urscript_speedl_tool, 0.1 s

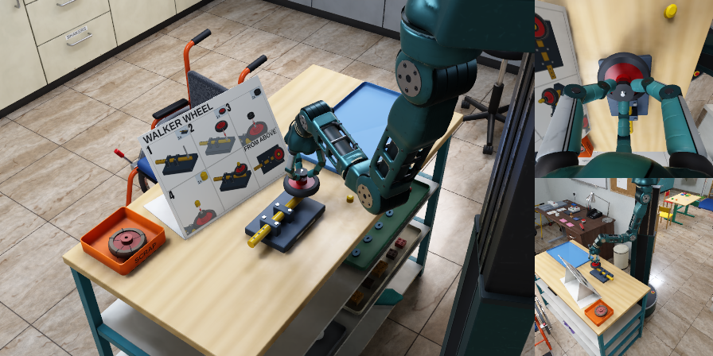R 68 1070 1296, -2 100 4, 31 4 -95, 26, tips 0 -21 152, 18 10 152, -19 11 151. Base. Camera 1201, -1 64 77, 100 2 0

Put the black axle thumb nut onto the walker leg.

speedl(in_tool([-0.001, 0.003, 0.005, -0.02, 0.11, 1.70]), a=5)
rq_move(236)
set_thumb([0.000, -0.011, 0.005])
set_index([0.011, 0.001, 0.001])
set_middle([0.000, 0.000, 0.000])
set_base([0.000, 0.000, 0.00])
